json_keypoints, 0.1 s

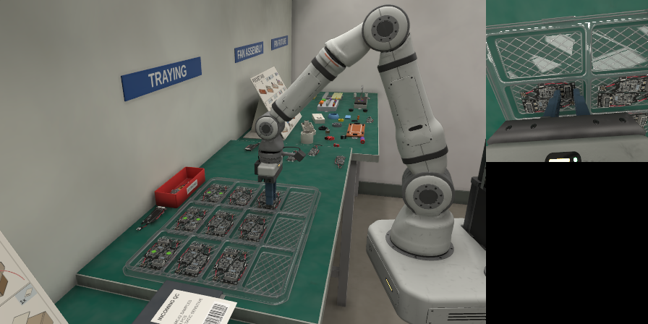R 444 -141 908, 0 0 -100, 29 96 0, 25. Base. Camera 490 873 1410, 3 -93 -35, -100 -2 -3
{"arm": {"points": [444.4, -141.9, 1028.4, 437.7, -162.9, 908.3, 450.8, -120.0, 908.5]}, "base": [0.0, 0.0, 0.000]}

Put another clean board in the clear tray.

{"arm": {"points": [432.6, -172.3, 1044.6, 422.6, -191.8, 924.5, 441.8, -151.3, 924.7]}}
